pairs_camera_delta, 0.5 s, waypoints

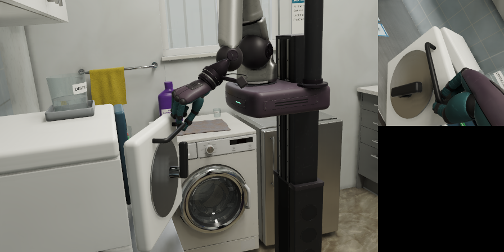R -20 1 986, -26 90 34, -78 1 -62, 0, tips 17 40 124, 16 54 125, 6 44 67, -9 40 59, -21 39 54. Camera 564, -7 -96 -26

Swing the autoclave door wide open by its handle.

position x=+93 y=+16 z=-87 rotation rx=-0.8 ry=+19.3 rz=+6.4 thumb thumb_x=-1 thumb_y=+14 thumb_z=-5 index index_x=+2 index_y=-11 index_z=-4 middle middle_x=+0 middle_y=+1 middle_z=-4 ring ring_x=-1 ring_y=+2 ring_z=-2 little little_x=+0 little_y=+1 little_z=-2
